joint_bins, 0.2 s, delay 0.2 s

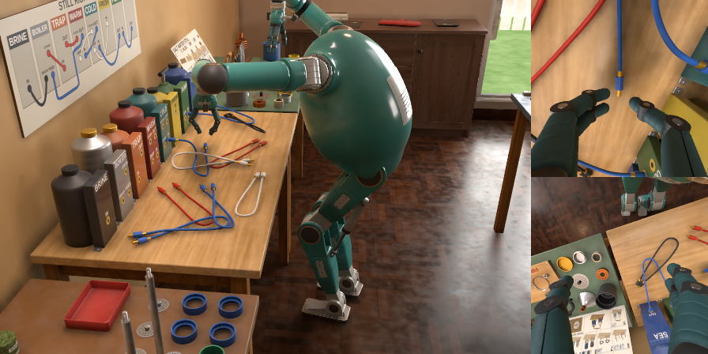R joints 114 72 -40 128 126 -112 2, 327 -176 300, 0 0 -100, 0 100 0, 126, tips 0 -75 146, 12 74 147, -12 74 147. L joints 101 80 -77 119 90 -77 -91, 463 236 72, 7 -2 -100, 89 45 6, 26, tips 0 22 145, 12 -21 147, -12 -22 146. Torso joints 399. Base. Camera -459 1879 821, 34 -82 -45, -93 -37 -2

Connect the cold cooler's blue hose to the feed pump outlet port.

128 128 128 128 128 128 128 255 128 128 128 128 128 128 128 128 128 119 131 125 129 120 136 128 54 128 128 128 128 128 128 128 128 128 128 128 128 128
